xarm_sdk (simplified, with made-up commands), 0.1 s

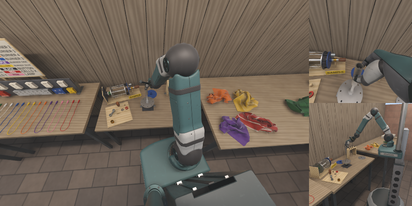R 620 59 290, 21 40 -89, 88 -48 -1, 9, tips 16 30 124, 16 63 125, 6 45 63. Camera 10 154 926, 56 -15 -82, -26 -96 0
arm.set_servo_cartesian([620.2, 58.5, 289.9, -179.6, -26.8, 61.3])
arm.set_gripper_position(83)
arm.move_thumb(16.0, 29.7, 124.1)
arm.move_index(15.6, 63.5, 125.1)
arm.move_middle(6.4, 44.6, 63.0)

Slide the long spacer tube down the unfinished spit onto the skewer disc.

arm.set_servo_cartesian([619.4, 58.8, 242.8, -179.7, -26.9, 61.3])
arm.set_gripper_position(0)
arm.move_thumb(17.0, 36.5, 122.3)
arm.move_index(16.5, 57.1, 123.5)
arm.move_middle(6.4, 44.7, 63.0)
